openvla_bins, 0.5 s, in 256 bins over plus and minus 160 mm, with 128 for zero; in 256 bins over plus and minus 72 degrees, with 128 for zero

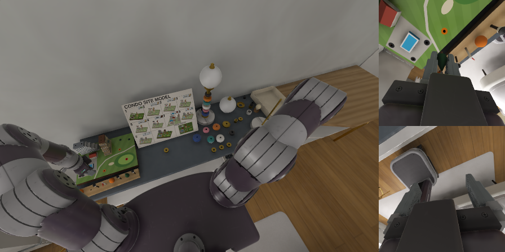R 299 203 748, 1 55 84, 100 -7 4, 94. L -517 238 760, -1 56 83, 78 52 -35, 20. Base. Camera 874, 0 -56 -83

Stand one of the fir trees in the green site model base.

128 128 128 128 128 128 255 153 40 170 128 129 129 0 128 128 128
